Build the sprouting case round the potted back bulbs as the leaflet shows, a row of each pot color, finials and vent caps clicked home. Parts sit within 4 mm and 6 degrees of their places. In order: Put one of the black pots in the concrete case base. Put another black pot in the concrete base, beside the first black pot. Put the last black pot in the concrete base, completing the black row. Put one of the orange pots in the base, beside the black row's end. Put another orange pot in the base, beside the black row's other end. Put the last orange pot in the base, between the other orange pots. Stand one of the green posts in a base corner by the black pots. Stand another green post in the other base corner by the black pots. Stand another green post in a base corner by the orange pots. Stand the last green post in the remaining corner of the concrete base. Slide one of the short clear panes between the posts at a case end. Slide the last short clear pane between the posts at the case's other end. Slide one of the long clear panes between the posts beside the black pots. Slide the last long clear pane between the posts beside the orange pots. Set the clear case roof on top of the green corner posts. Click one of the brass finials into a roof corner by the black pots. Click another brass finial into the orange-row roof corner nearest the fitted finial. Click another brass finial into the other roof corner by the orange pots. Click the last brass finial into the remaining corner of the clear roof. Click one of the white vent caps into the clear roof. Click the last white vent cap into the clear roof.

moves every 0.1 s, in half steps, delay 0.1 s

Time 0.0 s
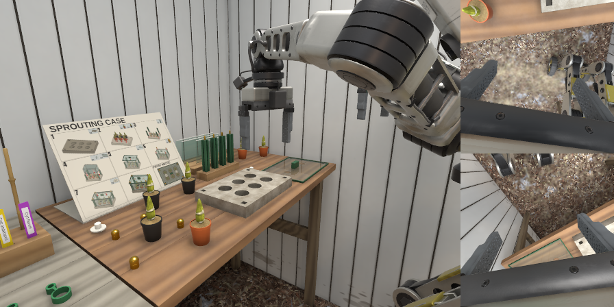C514 R603522442500600500415500447110e659478485 L519531397500600500585500553110e540487330

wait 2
L498502501
L496502500501502502500
L494504501504506502500
L492506503505508504500
L490508504506510506500
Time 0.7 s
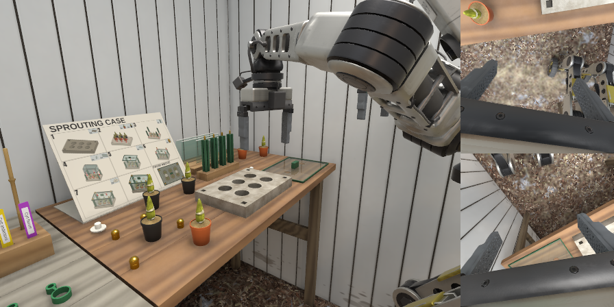C514 R603522442500600500415500447110e659478485 L518532398499600502586500551110e540489329

L489510505507512507500
L485510507508514509500
L485512510509516511500
L484512512509518514500e495528492
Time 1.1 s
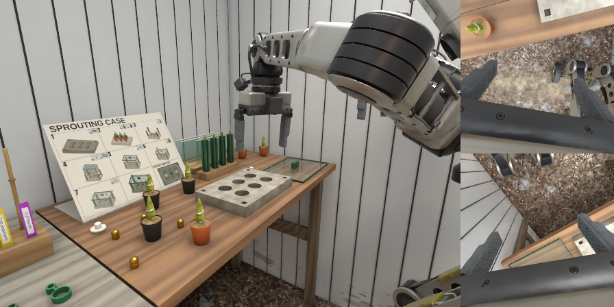C514 R603522442500600500415500447110e659478485 L515533399494600507590502544110e540492327

L483512518510522515500e491534494
L483512522511524517500e491536494
L482512528512526519500e491536496
L485510533513530520500e492534498
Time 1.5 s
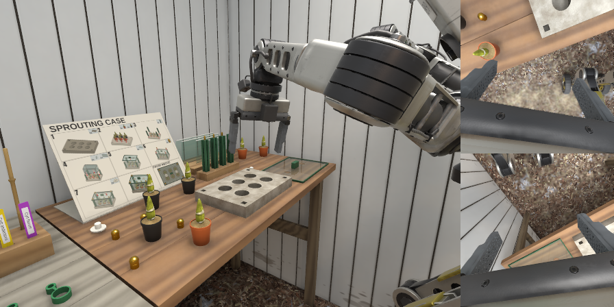C514 R603522442500600500415500447110e659478485 L511536403484597517596511527110e538500326

L485506540512534523500e489534505
L488500548511536526500e485536510
L492496555512538530500e484536512
L496490561511542533500e482536516
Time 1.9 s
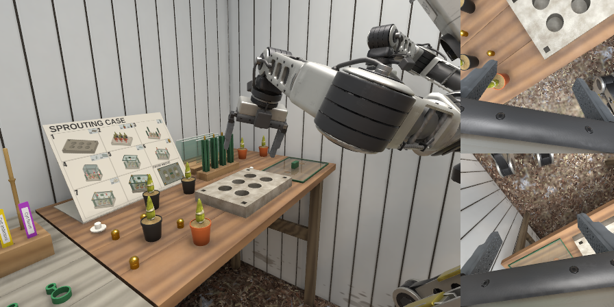C514 R603522442500600500415500447110e659479485 L509537411475592529597524507110e536506327

L500480568512544538500e481532522
L507472576514546541500e480526524
L515464580514548545500
L519446590517550553500
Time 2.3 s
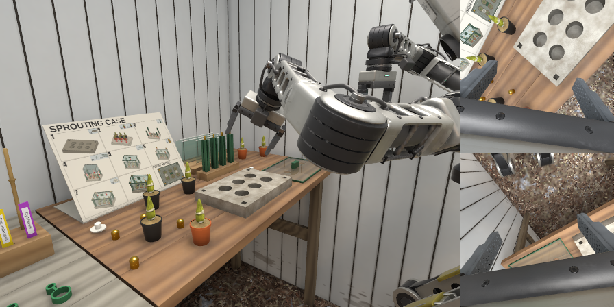C514 R603522442500600500415500447110e659479485 L509534425463580547584550480110e532513331

L521428598527550558500e485514528
L520418592538546554500e495502510
L517420572542538544500e503496493
L516424551541532536500e509494485
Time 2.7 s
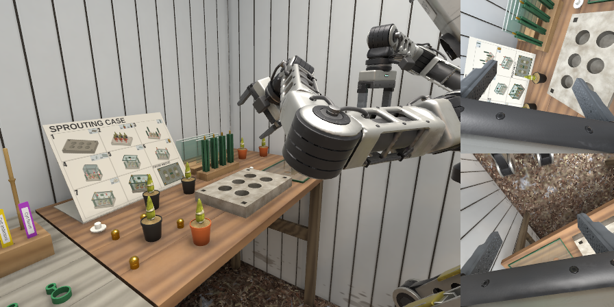C514 R603522442500600500415500447110e659478485 L513519445458552574547583469110e528516337

L521424537542532533500e511490479
L529426527540532534500e512492478
L539430518538534535500e511492479
L549432510537536536500e510492482
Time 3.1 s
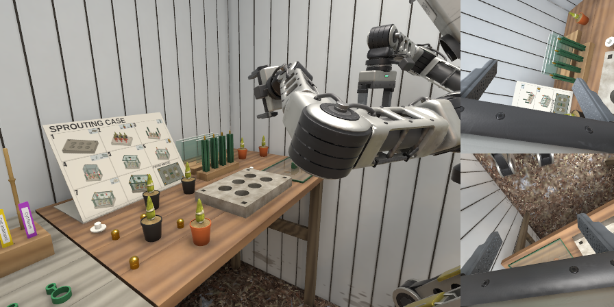C514 R603522442500600500415500447110e659479485 L518503454469516594517598489110e530515334

Re498500501 L557432504536536539500e507502489
L568434500538538545500e501504494
L582432498540542555500e494504506
L592440496536542565500
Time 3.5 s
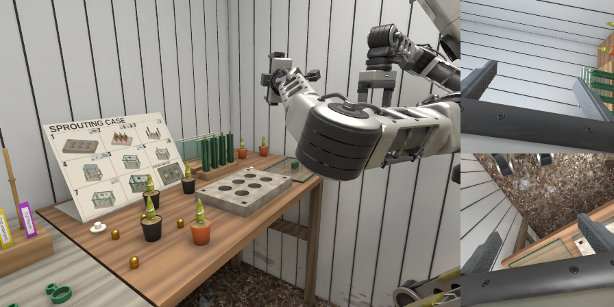C514 R603522442500600500415500447110e659479485 L532487455500481598483597519110e531515332

L602446493540542574500
L613472493535544582500e478504544
Re501496502 L611496489530544585500e479488546
L605522486525544588500e482478547
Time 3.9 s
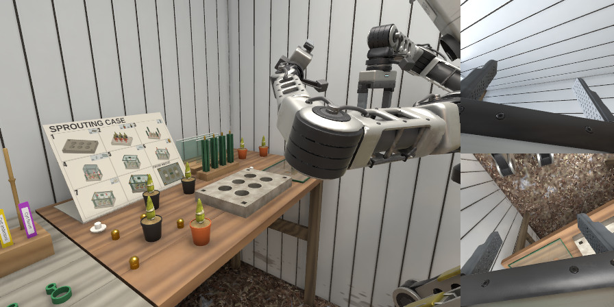C514 R603522442500600500415500447110e659478486 L554478454544469584448567552110e527516339

L606548481522548599500e483472548
L584570480515546595500e486466549
L554582480506540586500e489470540
L529588479502536582500e493468538
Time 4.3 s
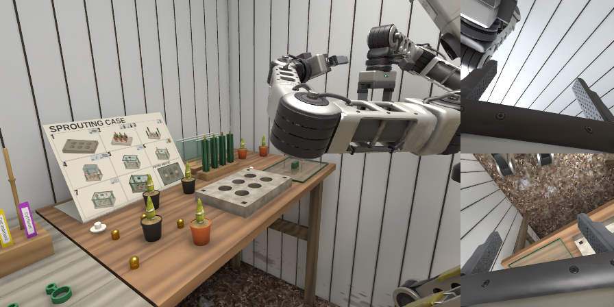C514 R603522442500600500415500447110e659479486 L571487451577496564439525575110e525511347

L506592480498534579500e495466534
L483590477492530578500e499462529
L465582477487526574500e502462525
L449570475484522569500e503462524
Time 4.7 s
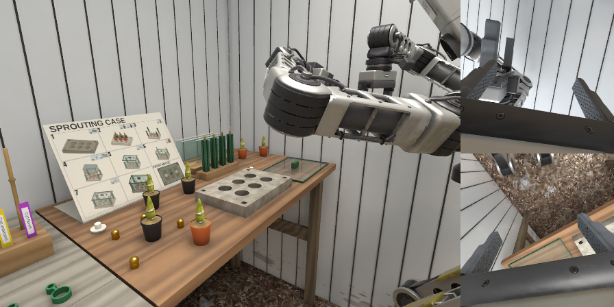C514 R603522442500600500415500447110e659479485 L573506446579544543455493589110e524504354

L437558476482518566500e506462520
L430544475482514561500e507462519
L427532475481510557500e508466516
L428520472480508550500e509468514
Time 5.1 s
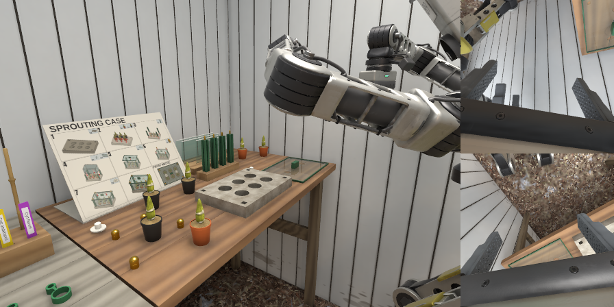C514 R603522442500600500415500447110e659479485 L559520440548584524475487596110e525494359

L433510471479506546500e509470511
L436500474482502539500e510472508
L445494476484500534500e509476506
L453492478486500530500e508478505
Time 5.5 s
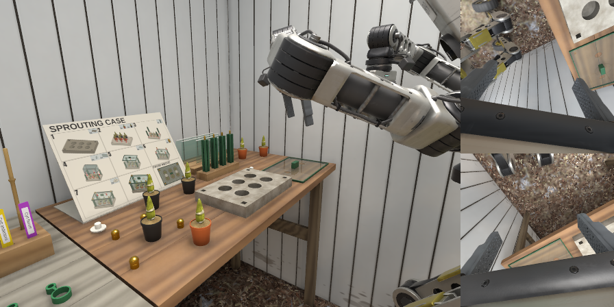C514 R603522442500600500415500447110e659479485 L546522435522597512481493598110e527490360

L461492482487500525500
L469490484490498518500
L478492488492498514500
L486494492495500510500
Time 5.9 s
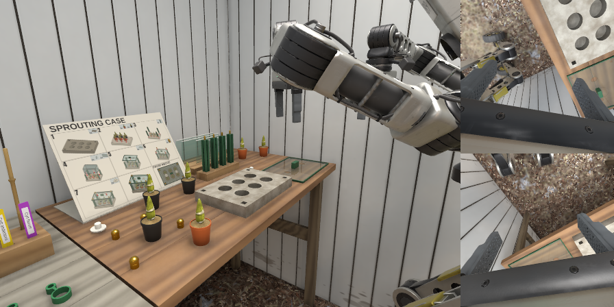C514 R603522442500600500415500447110e659478486 L537520431504600502481498598110e528486361

hold
hold
hold
B500500503
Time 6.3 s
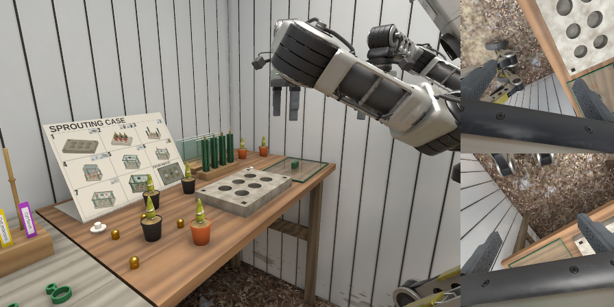C514 R603522442500600500415500447110e659478486 L535519430500600500481500598110e528485361

B501500510
B501500521
L499500498 B502500532
R499500498 B502500542
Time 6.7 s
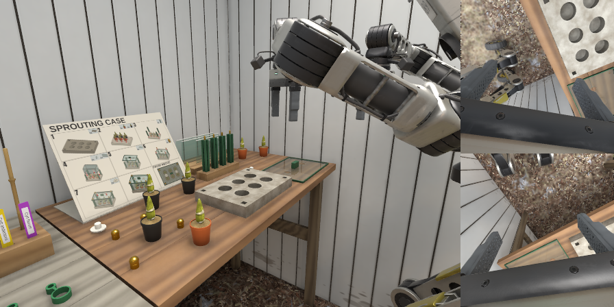C514 R600522440500600500418500443110e656478486 L533519426500600500477500597110e529485358

L499500498 B503500551
B503500559
L499500498 B503500566
B504500572
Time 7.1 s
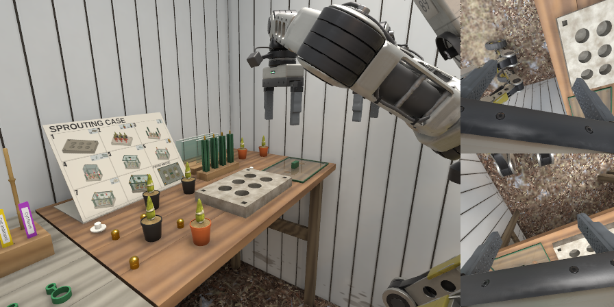C514 R592522433500600500428500431110e641478487 L528519407500600500462500593110e534486342

L501500497500498500500 B504501577
B504501579
R500500498 B504500580
L500500500 B504500581
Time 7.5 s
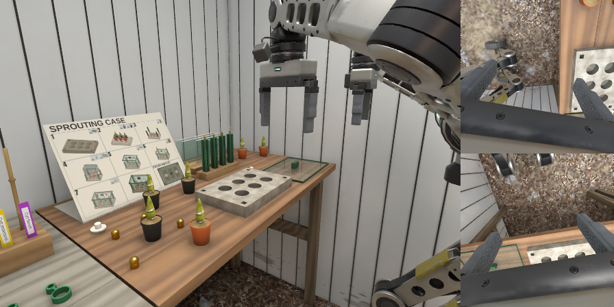C514 R583522420500600500445500416110e618478484 L526519380500600500441500581110e547486318

B504500580
B504500576
B504500571
B504501566
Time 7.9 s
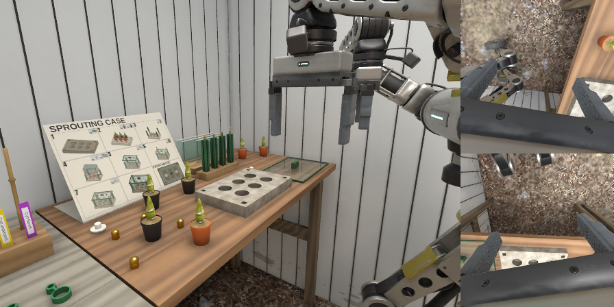C514 R576522403500600500469500405110e591478473 L531519350500600500422500563110e570486293

B503501560
B503500551
B502500542
L499500504 B502500532
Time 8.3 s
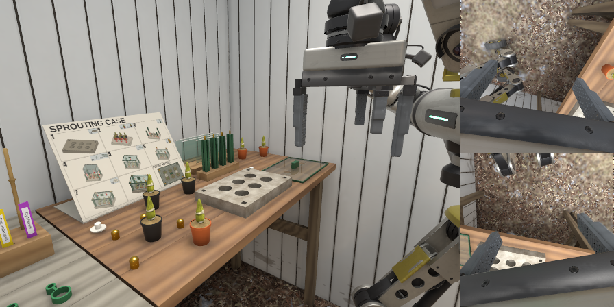C514 R574522393500600500483500402110e580478465 L537519335500600500414500551110e582486285

R499500502 B501500522
B500500511
L499498502500502500500 B503500502
B512500495
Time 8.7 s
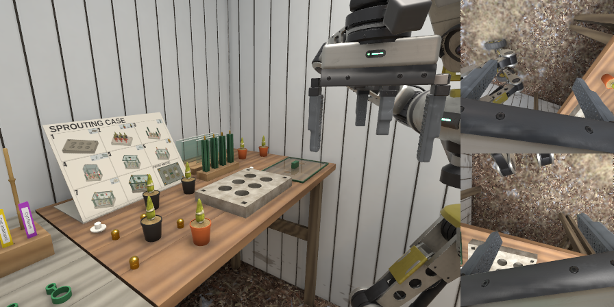C514 R574522390500600500488500401110e575478461 L540519329500600500411500546110e590486281

B525500490
B538499485
B548499481
L497502501 B556499477
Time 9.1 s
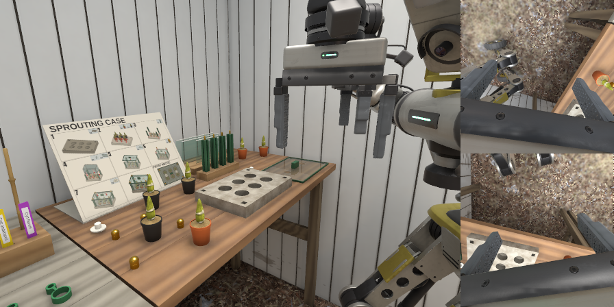C514 R562522394500600500485500401110e567478464 L526519334500600500414500550110e577486284

L498502501 B561499475
B564498474
R499500502 L499500502 B565498474
B563498474
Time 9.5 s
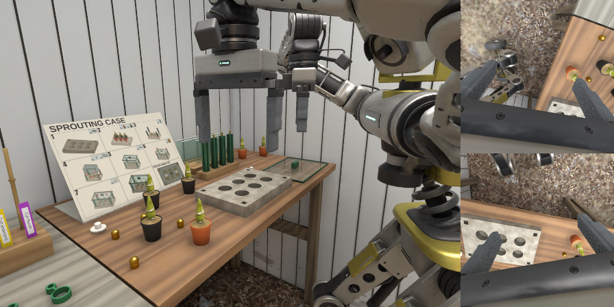C514 R536522404500600500477500403110e547478473 L496519348500600500417500557110e544486293

B558499476
B551499478
B543499482
B533500487
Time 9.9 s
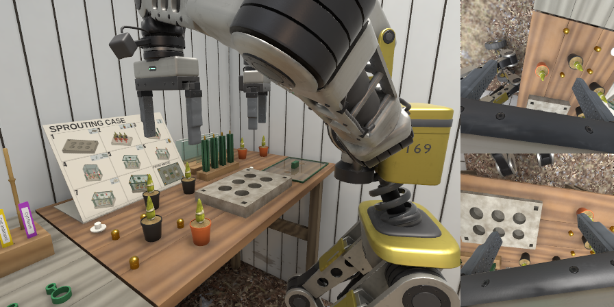C514 R513522415500600500471500404110e528479484 L469519362500600500422500562110e512486304

B521500492
hold
hold
hold
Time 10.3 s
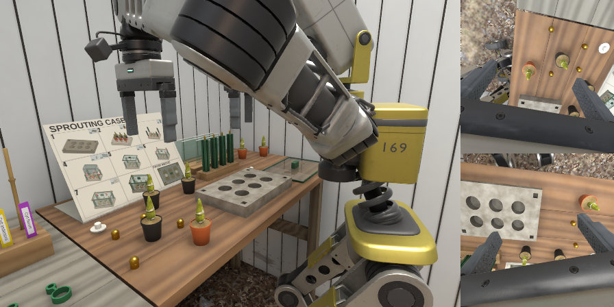C514 R506522419500600500469500405110e521479489 L461519367500600500423500564110e500486309

hold
hold
hold
hold
E491504
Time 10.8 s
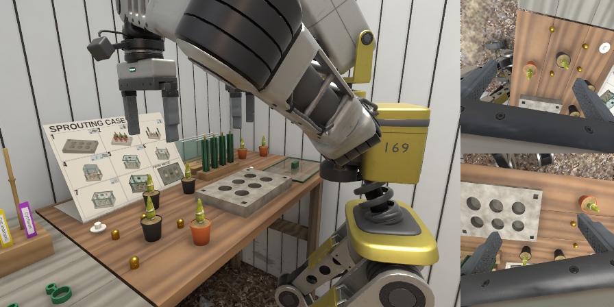C514 R506522419500600500469500405110e521479488 L462519366500600500423500564110e500486309

E468517
E436534
E409548
E398553
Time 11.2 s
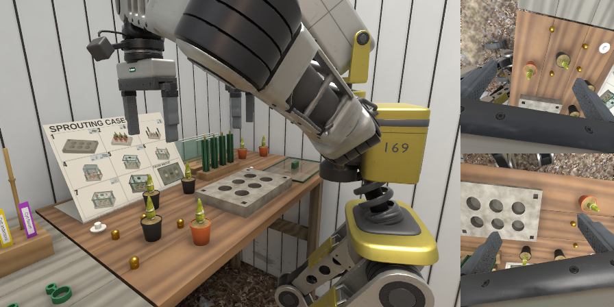C514 R506522419500600500469500405110e521478488 L461519366500600500423500564110e500486309

E409547
E439532
hold
hold
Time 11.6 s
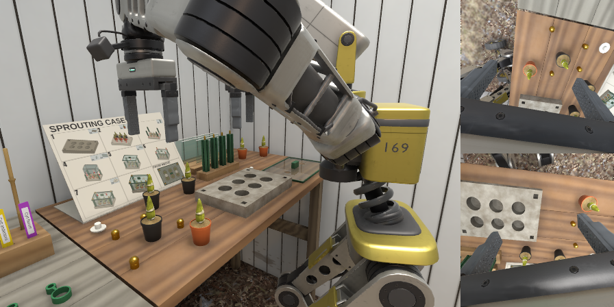C514 R506522419500600500469500405110e521479488 L461519366500600500423500564110e500486309

hold
hold
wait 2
R498494501 L498494505
R498492501 L495488509
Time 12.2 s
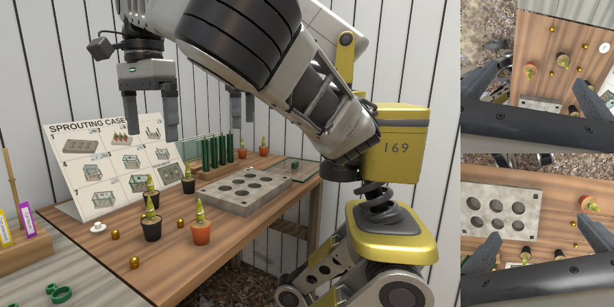C514 R506522419500600500469500405110e521479488 L461519366500600500423500564110e500486309

hold
L499498503
hold
hold
L496510506500500500464
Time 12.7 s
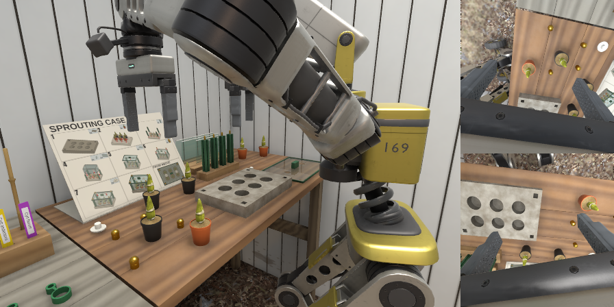C514 R506521419500600500469500405110e522478488 L461518368500600500423500564110e499484311

L493524514500498500500
L486548528
L480568539500498500500
L475586548
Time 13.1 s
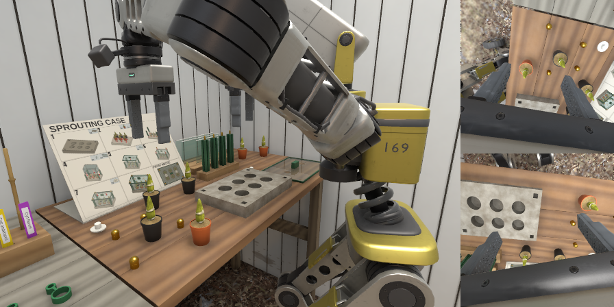C514 R506521419500600500469500405110e522478488 L459523371500600500422500563074e497485312

L471594554500498500500e464510537
L470598557e462510543
L470598557501496502500e460516548
L472596551e461522547
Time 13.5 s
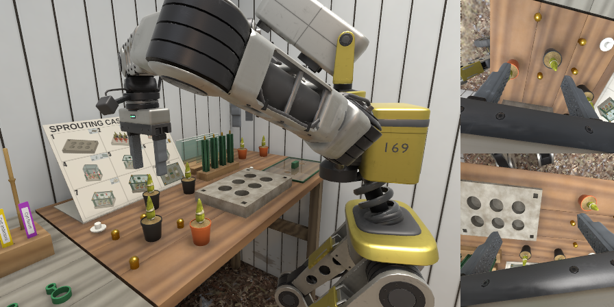C514 R506521419500600500469500405110e522478488 L453542382500600499422501562074e490488320

L475592543
L483588527
L494586511
L499576503
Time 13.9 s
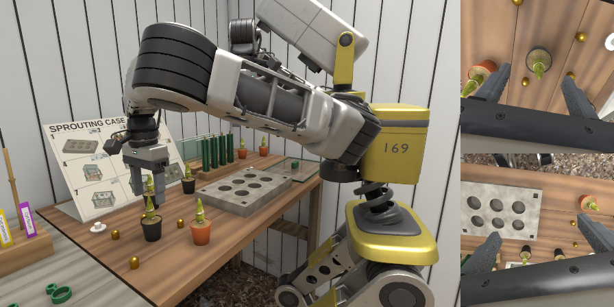C514 R506521419500600500469500405110e522478488 L449563391500600499421501561074e482493329

L500564500
L500548500
L500532500500500500472e494508507
L500514500
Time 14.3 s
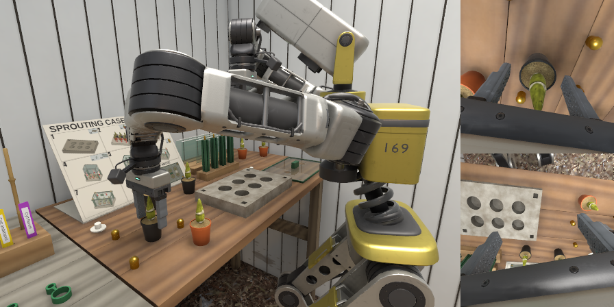C514 R506521419500600500469500405110e522478488 L448577391500600500421500561074e480499330

L500504500
L500500500502500499493
hold
hold
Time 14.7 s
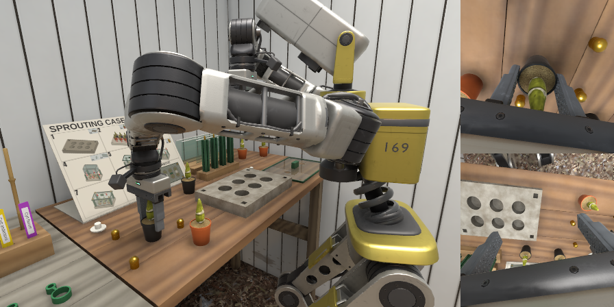C514 R506521419500600500469500405110e522478488 L448578391500600500421500561050e479500330

R491500510
R477500523
R453500542
R434500559
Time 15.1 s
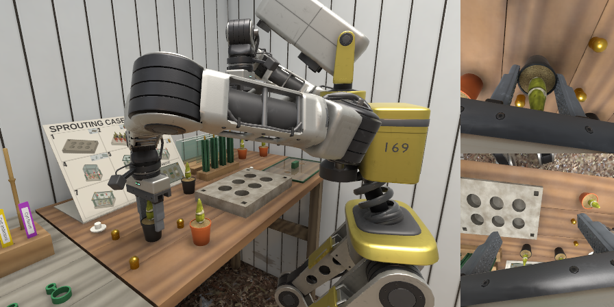C514 R504521421500600500469500405110e522479490 L448578391500600500421500561050e479500330

R429500578
R438498594e524506551
R460496609e542494562
R484494616e550502570
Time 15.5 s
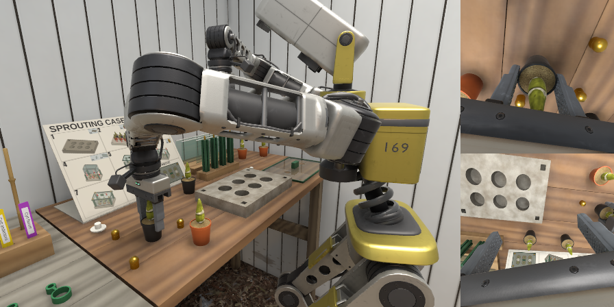C514 R490521437500600500469500405110e524483499 L448578391500600500421500561050e479500330

R507494617e562500573
R520494618e572498571
R530494616e574510571
R536498615e574520566
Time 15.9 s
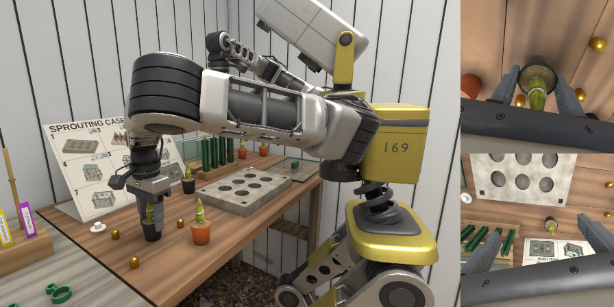C514 R490519462500600500469500405110e537483514 L448578391500600500421500561050e479500330

R542502613e582514558
R547504610e586516552
R552506606e583528547
R554510605e581536541
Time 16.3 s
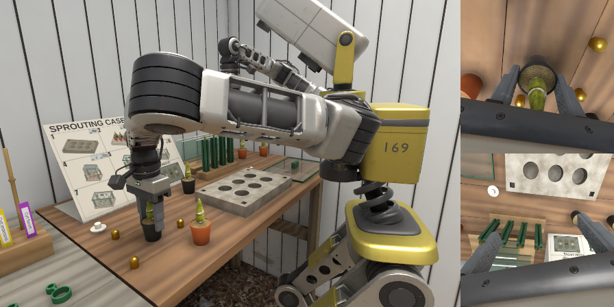C514 R500520489500600500469499405110e559489530 L448578391500600500421500561050e479500330

R556512604
R558510604
R558510605
R556510604e574534514
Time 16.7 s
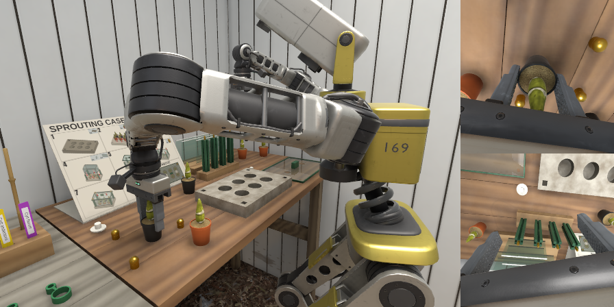C514 R511522509500600500469499405110e572496535 L448578391500600500421500561050e479500330

R553510597e570518505
R548508586e561510500
R534506564e540506498
R519504540e525502498
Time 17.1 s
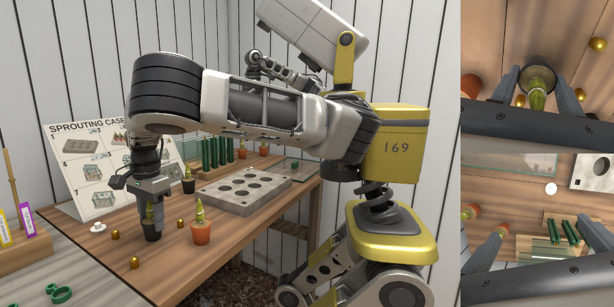C514 R522524530500600499469499405110e587501537 L448578391500600500421500561050e479500330

R508500518
hold
R500500500
hold
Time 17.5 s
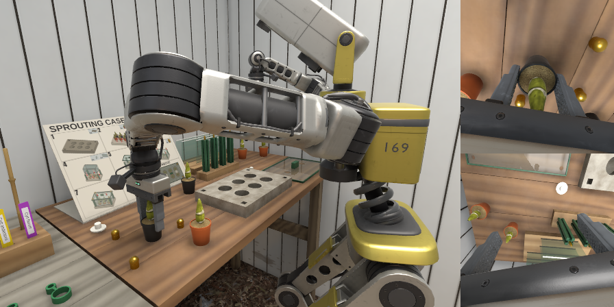C514 R525524535500600500469500405110e590501537 L448578391500600500421500561050e479500330

R500500500 L500498500
L500486500
L502468504
L512448517
